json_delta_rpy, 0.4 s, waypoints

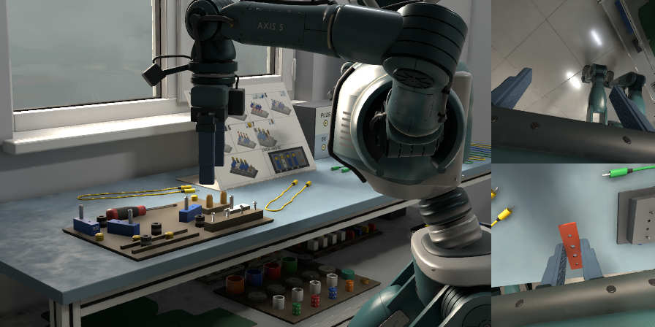R 73 -677 115, 0 1 -100, -58 -82 -1, 21. L 348 370 259, 0 0 -100, 0 -100 0, 110. Base. Camera 223 1364 475, 7 -98 -21, -100 -8 1

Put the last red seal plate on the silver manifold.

{"right": {"position": {"x": -74.1, "y": -84.1, "z": -13.9}, "rotation": {"roll": -0.5, "pitch": 0.0, "yaw": -3.4}, "grip": 0.00}, "left": {"position": {"x": -0.1, "y": 0.1, "z": -0.6}}}
